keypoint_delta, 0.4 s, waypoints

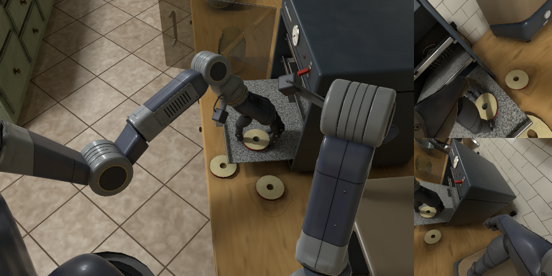R 228 526 387, 0 100 0, 65 0 76, 96, tips 15 -12 123, 21 106 124, 4 106 125, -13 107 122, -28 104 102. L 117 746 596, 2 100 0, -100 2 10, 63, tips 15 -7 124, 21 -84 125, 4 -85 126, -12 -79 122, -28 -81 109. Camera 807, -1 78 62, 100 1 0

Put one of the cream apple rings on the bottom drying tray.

R500500500500500500500500500 L501503500495500501504499500t500503500i500497500m500497500r500497500l500497500
